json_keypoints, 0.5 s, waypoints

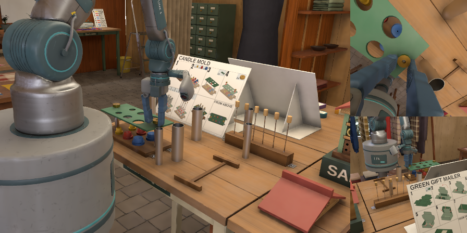R 373 260 117, 0 0 -100, 78 -63 0, 27. Base. Camera 60 -791 522, 31 89 -33, 95 -32 3
{"arm": {"points": [373.3, 260.6, 237.1, 354.5, 275.0, 117.1, 391.4, 245.1, 117.1]}, "base": [0.0, 0.0, 0.000]}

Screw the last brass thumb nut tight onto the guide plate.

{"arm": {"points": [380.2, 267.1, 236.5, 353.0, 279.2, 116.5, 406.8, 253.4, 116.5]}, "base": [0.2, 0.9, 0.000]}
